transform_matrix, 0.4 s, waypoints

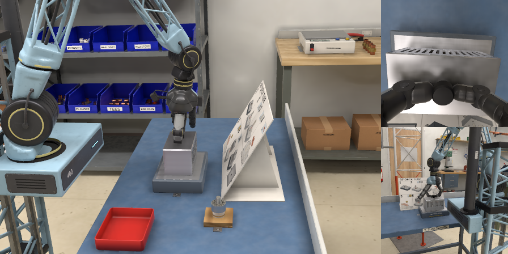R 427 262 943, -11 2 -99, -3 100 2, 21, tips 0 -25 157, 30 115 165, 0 19 159, -30 115 165. Camera 684 -1120 1520, -15 92 -36, 99 14 -4
matrix: -0.994 -0.031 -0.109 0.427 -0.033 0.999 0.018 0.262 0.108 0.021 -0.994 0.943; gripper: 0.021; thumb: 0.000 -0.025 0.157; index: 0.030 0.115 0.165; middle: 0.000 0.019 0.159; ring: -0.030 0.115 0.165

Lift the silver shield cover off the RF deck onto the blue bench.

matrix: -0.994 -0.030 -0.109 0.427 -0.032 0.999 0.018 0.260 0.108 0.022 -0.994 0.952; gripper: 0.006; thumb: 0.000 -0.004 0.146; index: 0.030 0.109 0.170; middle: 0.000 -0.015 0.137; ring: -0.030 0.109 0.170
